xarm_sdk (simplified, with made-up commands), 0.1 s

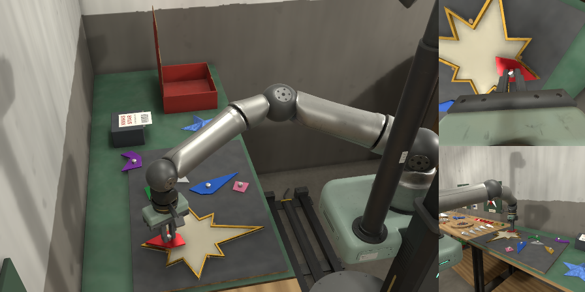R 50 664 42, 0 0 -100, -39 92 0, 14. Base. Camera -705 670 960, 76 -15 -63, -18 -98 1
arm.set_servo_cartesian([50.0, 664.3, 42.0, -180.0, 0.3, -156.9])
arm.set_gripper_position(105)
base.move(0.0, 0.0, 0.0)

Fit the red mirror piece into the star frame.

arm.set_servo_cartesian([49.7, 663.7, 41.1, -179.9, 0.3, -157.0])
arm.set_gripper_position(1)
